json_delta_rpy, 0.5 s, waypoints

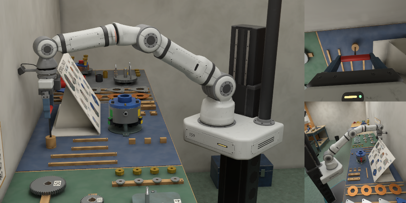R 728 -242 141, 0 -1 -100, -63 -78 1, 89. Base. Camera 1477 1013 611, -68 -67 -29, -71 71 1

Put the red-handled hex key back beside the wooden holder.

{"arm": {"position": {"x": -0.2, "y": -0.7, "z": -12.8}, "grip": 0.72}, "base": {"forward": -0.1, "left": 0.0, "turn_left": 0.0}}
